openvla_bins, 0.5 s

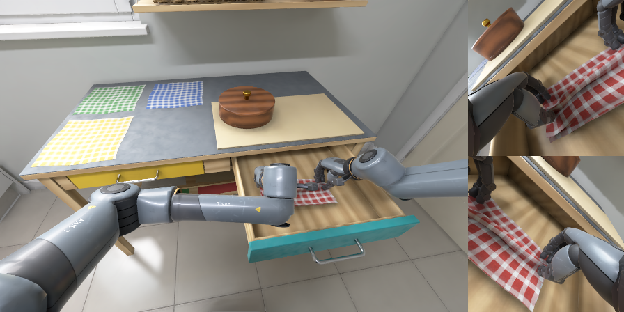R 308 93 662, 1 71 70, -22 -68 70, 15, tips 17 30 123, 25 63 125, 6 62 124, -13 40 65. L 110 115 638, 0 70 71, 9 71 -70, 28, tips 17 -28 123, 26 -72 125, 6 -73 125, -13 -41 65. Base. Head 0 45. Camera 1221, 0 -71 -71

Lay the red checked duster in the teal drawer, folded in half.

127 116 127 131 127 130 74 128 123 128 129 134 129 128 134 128 128 128 129 126 114 131 132 128 128 136 128 140 128 129 120 128 128 121 128 128 128 130 128 128 128 128 128
